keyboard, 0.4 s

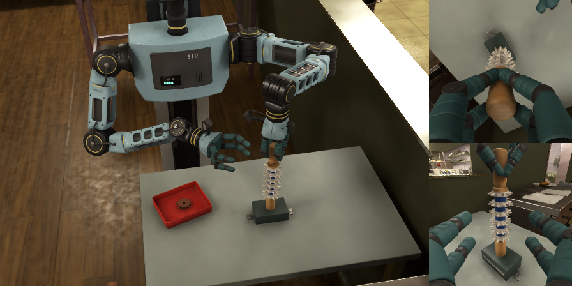R 45 1012 1098, 81 1 -59, -59 0 -81, 66, tips 19 -41 131, 19 41 131, -19 41 131, -19 -42 131. L 141 940 1027, 0 100 0, 40 0 92, 0, tips 20 4 131, 19 -7 131, -19 -5 131, -19 7 131. Base. Camera 1200, -2 66 75, 100 3 0

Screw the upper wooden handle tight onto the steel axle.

L> q17 z13 thumb 0 24 8 index 0 -29 12 middle 0 -30 11 ring 0 28 11
